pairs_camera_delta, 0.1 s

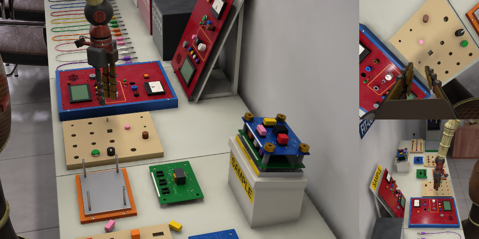R -231 -74 1615, -1 84 54, -43 49 -76, 33. Base. Camera 1744, 1 -84 -54

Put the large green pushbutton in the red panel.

position x=-5 y=+29 z=-45 rotation rx=-0.4 ry=-6.1 rz=-3.5 | base forward=+0 left=+0 turn_left=+0.0
